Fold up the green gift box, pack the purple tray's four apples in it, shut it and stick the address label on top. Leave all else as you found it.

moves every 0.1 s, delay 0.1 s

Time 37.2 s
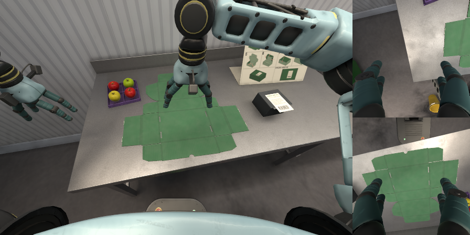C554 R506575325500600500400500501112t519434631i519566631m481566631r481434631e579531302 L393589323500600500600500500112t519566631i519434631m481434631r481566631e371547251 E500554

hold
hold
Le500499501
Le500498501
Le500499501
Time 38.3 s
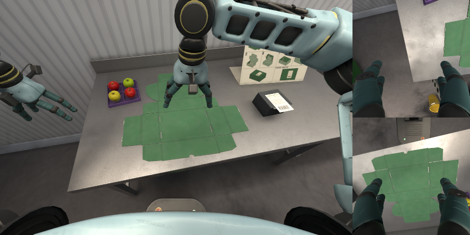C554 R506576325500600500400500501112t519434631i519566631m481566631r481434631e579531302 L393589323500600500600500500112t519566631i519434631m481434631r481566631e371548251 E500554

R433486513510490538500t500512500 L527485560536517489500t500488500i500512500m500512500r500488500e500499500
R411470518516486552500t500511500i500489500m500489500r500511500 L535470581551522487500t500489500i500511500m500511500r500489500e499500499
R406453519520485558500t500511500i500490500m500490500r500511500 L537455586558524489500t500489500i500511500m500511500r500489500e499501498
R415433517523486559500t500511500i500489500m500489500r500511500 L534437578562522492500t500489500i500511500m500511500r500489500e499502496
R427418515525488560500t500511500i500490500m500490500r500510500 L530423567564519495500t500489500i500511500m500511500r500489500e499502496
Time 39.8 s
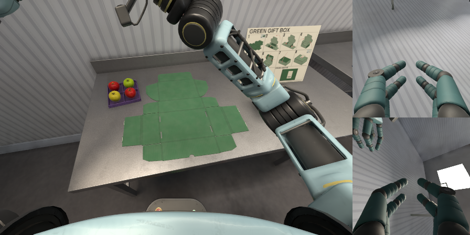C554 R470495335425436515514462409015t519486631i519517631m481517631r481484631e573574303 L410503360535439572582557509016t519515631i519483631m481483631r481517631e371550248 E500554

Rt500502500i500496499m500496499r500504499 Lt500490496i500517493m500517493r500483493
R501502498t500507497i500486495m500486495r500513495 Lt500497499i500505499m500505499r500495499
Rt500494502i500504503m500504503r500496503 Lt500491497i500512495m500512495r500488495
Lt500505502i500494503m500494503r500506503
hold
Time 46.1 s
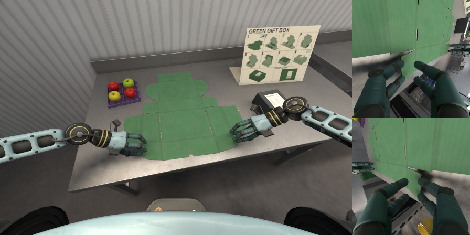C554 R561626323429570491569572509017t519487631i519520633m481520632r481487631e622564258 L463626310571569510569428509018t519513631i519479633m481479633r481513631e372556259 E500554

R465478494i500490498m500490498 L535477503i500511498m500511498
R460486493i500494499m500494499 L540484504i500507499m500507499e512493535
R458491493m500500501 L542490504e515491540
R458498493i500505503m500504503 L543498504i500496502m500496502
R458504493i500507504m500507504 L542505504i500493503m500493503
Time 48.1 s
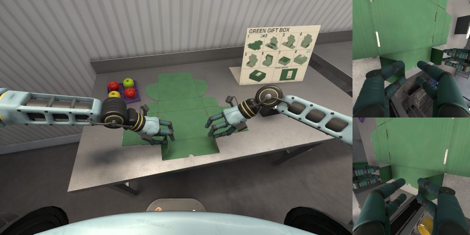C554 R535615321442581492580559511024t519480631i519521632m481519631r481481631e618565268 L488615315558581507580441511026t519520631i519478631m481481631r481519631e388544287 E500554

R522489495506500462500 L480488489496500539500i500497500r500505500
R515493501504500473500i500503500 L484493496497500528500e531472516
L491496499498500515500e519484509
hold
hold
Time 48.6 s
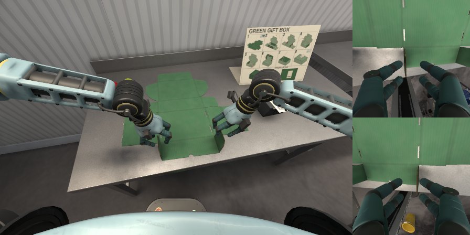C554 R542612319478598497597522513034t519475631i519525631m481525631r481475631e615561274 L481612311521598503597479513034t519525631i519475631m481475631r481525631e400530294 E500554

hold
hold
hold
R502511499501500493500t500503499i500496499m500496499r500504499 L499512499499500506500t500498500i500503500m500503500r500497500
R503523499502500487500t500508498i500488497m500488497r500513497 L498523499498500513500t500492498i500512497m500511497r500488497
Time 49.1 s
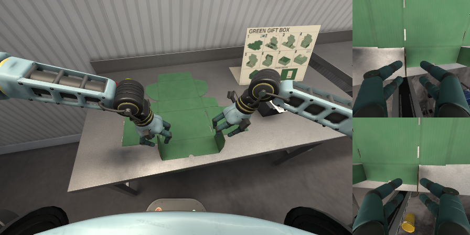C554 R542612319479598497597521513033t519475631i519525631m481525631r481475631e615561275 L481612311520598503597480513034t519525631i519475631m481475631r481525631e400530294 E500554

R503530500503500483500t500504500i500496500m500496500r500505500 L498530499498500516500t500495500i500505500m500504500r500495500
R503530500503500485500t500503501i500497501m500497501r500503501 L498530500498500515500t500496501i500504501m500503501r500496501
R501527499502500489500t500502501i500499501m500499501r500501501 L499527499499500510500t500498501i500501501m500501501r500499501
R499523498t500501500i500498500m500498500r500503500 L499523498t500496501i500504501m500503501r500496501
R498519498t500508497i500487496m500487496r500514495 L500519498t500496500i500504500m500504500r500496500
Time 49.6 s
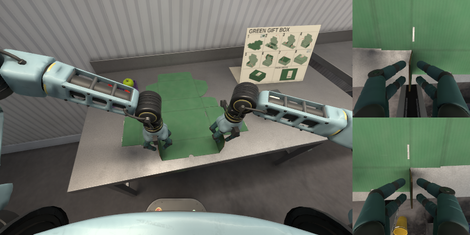C554 R544625319500600500599500513020t519482631i519518631m481518631r481483631e610566281 L480625311500600499599500513018t519517631i519483631m481482631r481517631e414533302 E500554

R498516499t500504500i500496500m500496500r500504500 L500516499t500495500i500505500m500504500r500495500
R497510499i500498501m500498501r500502501 L502511500t500494500i500505500m500504500r500495500
R495505499t500501501i500500502m500500502r500500502 L502505500t500495500i500505500m500504500r500495500
Rt500503501i500498501m500498501r500502501 Lt500494500i500505500m500504500r500495500
Rt500504501i500496501m500496501r500504501 L501499499t500494500i500505500m500504500r500495500
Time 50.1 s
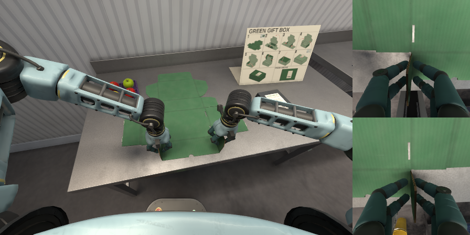C554 R543630319500600500599500513010t519487631i519512631m481512631r481489631e609567281 L481630311500600500599500514005t519510631i519489631m481487631r481511631e416535304 E500554

Rt500504500i500496500m500496500r500504500 Lt500495500i500506500m500504500r500495500
R499499498t500505500i500495500m500495500r500505500 L499500499t500499500i500501500m500504501r500496500
R495499496500502500500t500506500i500494500m500495500r500504500 L495500498500502500500t500500499m500504500r500499500
R490499492500503500500t500504499i500498499m500498499r500502499 L490500497500503500500t500493497i500511495m500507497r500492496
R485500488500504500500t500508496i500486493m500486493r500514493 L484500496500504500500t500484492i500523488m500518490r500480489e490497495
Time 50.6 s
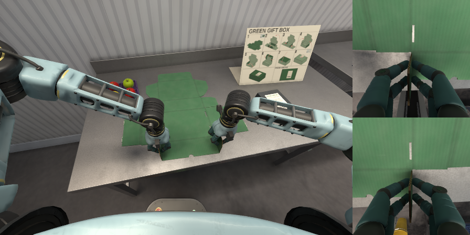C554 R541630319500600500599500512000t519493632i519509632m481509632r481492632e608568282 L480630311500600500599500512000t519507631i519491632m481491631r481507632e414535303 E500554

R482500486500504500500t500515491i500475485m500475485r500525485 L481500496500504500500t500478488i500532480m500527482r500470480
R479499485500504500500t500519489i500470480m500470480r500530480 L479499495500505500500t500479488i500532479m500528482r500470480
R479499484500505500500t500518489 L478500495500505500500r500471480
R479499484500505500500 L478500495500505500500
R480499485500505501500 L478500496500504500500e479504489
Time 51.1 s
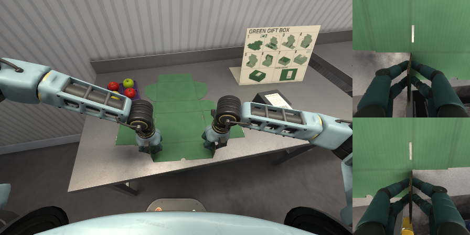C554 R534630313501600500600499506000t519494630i519507631m481507631r481494631e605570285 L472630310500600500600500505000t519505631i519492632m481492631r481505631e409534300 E500554

R482499487500504501500t500517490 L481499496500504500500e479507489
R485499489500504500500 L484499496500504501500e482509491
R490500492
Rt500513493i500477487m500477487r500523487 L496500498t500484491i500525485m500522487r500478486
R499500498t500505498i500492496m500492496r500508496 Lt500495497i500509496m500508496r500492496
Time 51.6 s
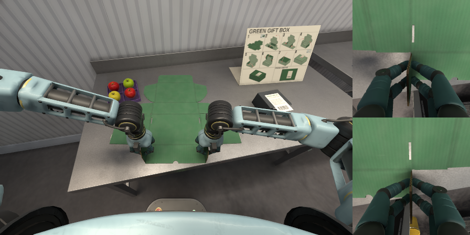C554 R528630308500600500600500500000t519494630i519507631m481507631r481494631e601572288 L465630309500600500600500500000t519505631i519492632m481492631r481505631e401536296 E500554

R500499499t500499500i500501500m500501500r500499500 L500499499t500501500i500499500m500499500r500501500
Rt500497500i500503500m500503500r500497500 Lt500503500i500497500m500497500r500503500
Lt500504500i500496500m500496500r500504500
hold
Lt500503500i500499500m500499500
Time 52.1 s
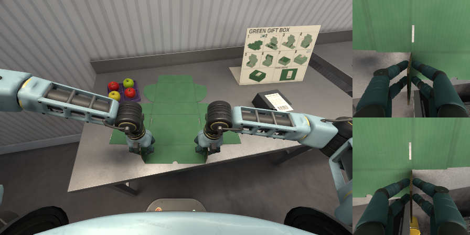C554 R527630308500600500600500500003t519491630i519510631m481510631r481491631e601572288 L465630308500600500600500500006t519509631i519488632m481488631r481509631e400536296 E500554

Li500500499m500501500r500502500
Rt500496500i500504500m500504500r500495500 Lt500505500i500497499m500498500r500505500
R500499499t500495500r500494500 L500499500
R500495499t500494501i500506500m500506500r500493500 L500495499t500506500i500495500m500495500r500506500
R500477499t500495501i500505500m500505500r500494500 L500477499i500496500r500505500
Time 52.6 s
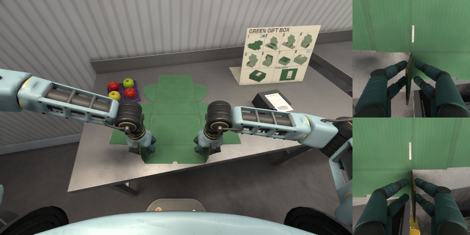C554 R527630308500600500600500500010t519487630i519513631m481513631r481487631e601572288 L465630309500600500600500500013t519515631i519485631m481486631r481514631e400536296 E500554

R500459501500500502500i500503500m500503500r500497500 L500459501500500498500t500502500i500498500r500503500
R501451509500500508500 L499452509500500492500r500501500
R501456521500500516500t500501500i500499500r500501500 L498457521500500484500i500501500m500501500r500499500
R503470541499500527500t500505498i500494498m500494498r500506498 L497470541499500473500t500496499i500507498m500507498r500493498
R506484559500500535500t500502500i500498500m500498500r500502500 L494483559500500465500t500497500i500503500m500502500r500497500
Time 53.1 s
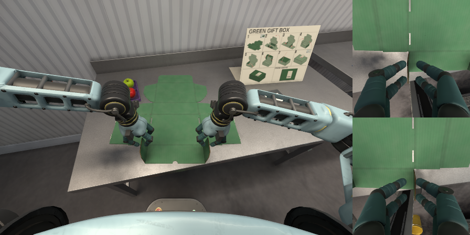C554 R527612315484599499599516500015t519485631i519515631m481516631r481484631e606566286 L465612316517599499599483500016t519517631i519484631m481485631r481516631e390534287 E500554

R516498567501501536500t500505499i500493498m500493498r500508498 L484498567501499464500t500494498i500509497m500508497r500491497
R526508567502503534500t500500501i500500501m500499501r500501501 L473509566502497466500t500499501i500500501m500500501r500500501
R536517563502505531500t500504499i500493498m500493498r500507498 L463518562502495470500t500496499i500506498m500506498r500494498
R542524560503506528500t500499501i500502501m500503501r500498501 L458524560502494472500t500502501i500497501m500497501r500503501
R543527559503507523500i500502501m500502501 L457528559502493477500t500501500i500498501m500498501r500502501e509531512
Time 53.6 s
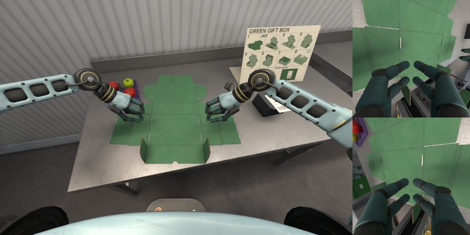C554 R535614341441581500581559497006t519488630i519510630m481510630r481490630e611569278 L457614341558581500581442502006t519512630i519490630m481490629r481510630e382547280 E500554

R541529559502507517500 L460529559502493483500t500501501
R537530560502508509500 L464529560502492491500
R532529557501508504500 L469528556502493496500
R521520539 L480520539502494499500
hold
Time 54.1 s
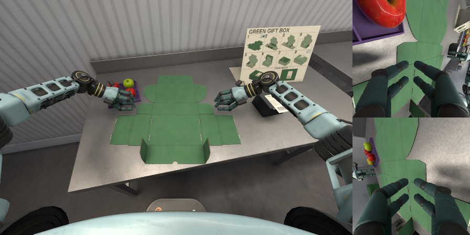C554 R552627368427567509567574490010t519487631i519513631m481513631r481487631e599577287 L441627368573568509567426509010t519513631i519487631m481487631r481513631e394562291 E500554

hold
hold
L500499498500500501500
hold
hold
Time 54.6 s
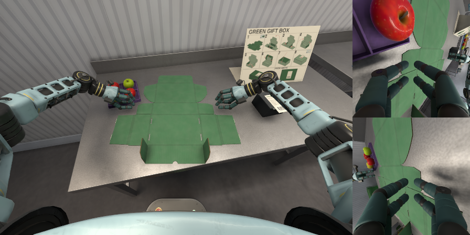C554 R553628369427568510567573490010t519487631i519513631m481513631r481487631e598577288 L440628370573568510567427509010t519513631i519487631m481487631r481513631e394563292 E500554

R497511499 L503511499
R494521497 L505521498
R493526497 L506526498
R494523498 L506524499
R494515499 L507515499
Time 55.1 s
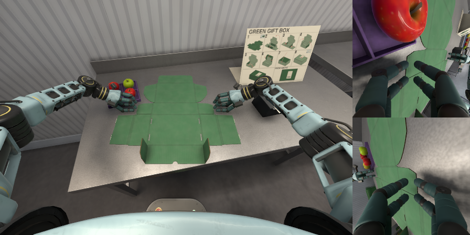C554 R551635369427568510567573490010t519487631i519513631m481513631r481487631e596580288 L441635369572568510568427509010t519513631i519487631m481487631r481513631e397566293 E500554

R492506499 L507506499
R492503499 L508502498i500498501m500498501
R492501499 L509500499
R493494499i500504502m500503502 L508494499i500496502m500496502
R493487499m500503502 L507488499
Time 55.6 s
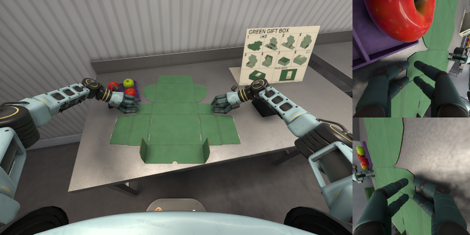C554 R549637369428568510568573490008t519487631i519511630m481512630r481487631e594581290 L443637370572569510568427509008t519513631i519488631m481487630r481513631e399568295 E500554

R491479499m500502502 L509479499m500499502
R489472499i500500499m500498500 L511472498i500500499
R484468498i500499499m500493499 L516467498i500501499m500507499
R479467498m500488498 L522467498m500512497
R472470499m500484497 L529471498500501498500m500516496e501485503
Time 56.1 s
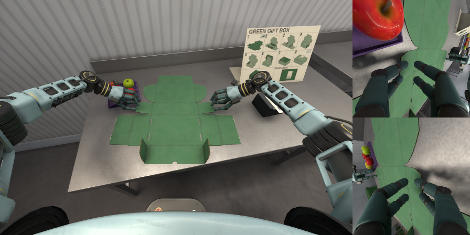C554 R546627369429569510569572490010t519487631i519513631m481526634r481487631e597578288 L446627370571569510569428509010t519513631i519487631m481474634r481513631e395563293 E500554

R465476499500499502500m500481496e496494508 L535477498m500520495e506487507
R458485499500497502500m500481495 L542485499499503498500m500519496
R456492500500497502500m500492498 L543491500500503498500m500507499
R456497500500496501500m500500501 L543497500500504499500m500500501
R457502500501495501500m500504502 L543503499501505499500m500496502
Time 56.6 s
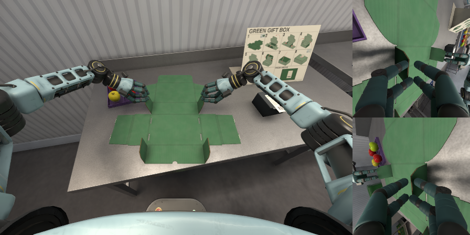C554 R529617369427569506568573493010t519487631i519513631m481502627r481487631e593575293 L463617370573568506568427506010t519513631i519487631m481498627r481513631e399556297 E500554

R460511499501495500500m500507503 L540512498500505500500m500493503
R464519499501495500500m500509504 L537520498500506500500m500491504
R470526499500495500500m500511504 L531526499500505500500m500489505
R476529499500495501500m500511504 L525530499501504500500m500488504
R484530499 L516530499501503500500m500494501
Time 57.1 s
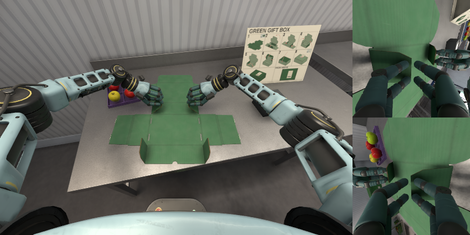C554 R515624369427568501568573498010t519487631i519513631m481510631r481487631e584577297 L478625369573568501568427501010t519513631i519487631m481490631r481513631e408560301 E500554

R490527498m500503501 L509527498
R495519498m500502500 L504518499
R500506497m500502500 L501505498
R508480493 L493480493
R516459486i500501501 L484459485
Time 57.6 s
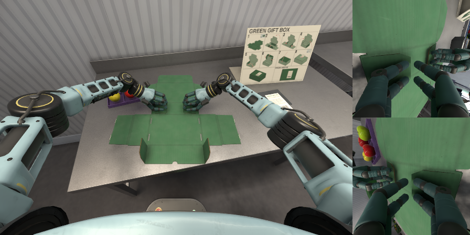C554 R512633369427568500568573500009t519487631i519512630m481512631r481487631e578581298 L481633369573568499568427499009t519513631i519488630m481488631r481513631e415567303 E500554

R522451468 L478452467m500498501e449465478
R524459448 L475459449m500499501e444467469
R526473434m500499500 L473473435m500501500e443475459
R531484433 L470484433m500501500e448483454
R543495448499499500500 L459494447
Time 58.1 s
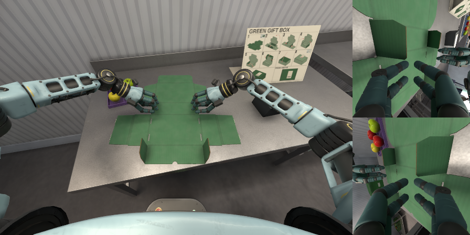C554 R521617351427568501568573500010t519487631i519513631m481514631r481487631e599576287 L471617352573569501569427499009t519513631i519488631m481486631r481513631e394554293 E500554

R556502467 L446501465
R568507482 L433507480
R574510487 L425510487
R577513489 L423514490
R576516490 L424516491e490503479
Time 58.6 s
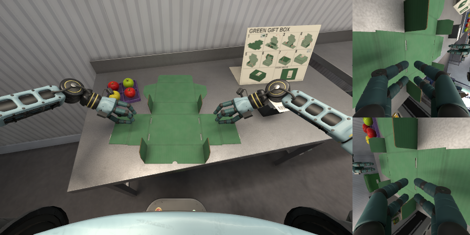C554 R548618339427568501568573500010t519487631i519513631m481513631r481487631e615571269 L445618339573568500568427499009t519513631i519487631m481487631r481513631e378553274 E500554

R574522492 L426522493
R568524495 L431525495
R547519497 L452519497
R524510498
hold
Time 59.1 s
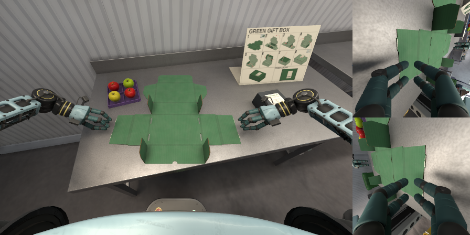C554 R575627337427568500568573500010t519487631i519513631m481513631r481487631e619569262 L417627337573568500568427500009t519513631i519487631m481487631r481513631e375556268 E500554

L498500498
hold
R500501500 L500502499
R498511500 L502511500
R496521500 L504521500
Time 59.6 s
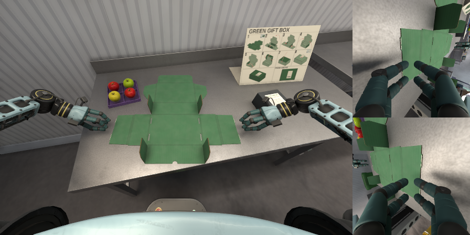C554 R576628337427568500568573500010t519487631i519513631m481513631r481487631e618570263 L417628337573568500568427499009t519513631i519487631m481487631r481513631e376557269 E500554

R495525500 L504525499
R495522500 L505523499
R493514499 L507514499
R491507498 L509506498500499500500
R489503498 L511502498i500498501
